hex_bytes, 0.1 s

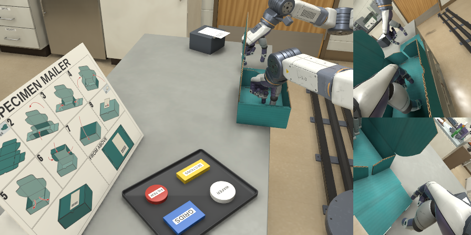R 293 554 1183, 11 99 2, -98 11 -17, 35, tips 15 11 125, 15 79 126, 6 44 74, -10 41 66, -21 39 60. L 286 576 906, 0 100 0, 10 0 -99, 29, tips 16 -14 125, 16 -74 125, 6 -44 74, -10 -40 66, -22 -40 59. Base. Camera 1374, 0 57 82, 100 0 0

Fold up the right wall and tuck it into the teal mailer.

8028067F9800800800A0E800800800800800800800800800800800800800800800800800800800800800DA67F27EF800800800800800800800800800800800800800800800800
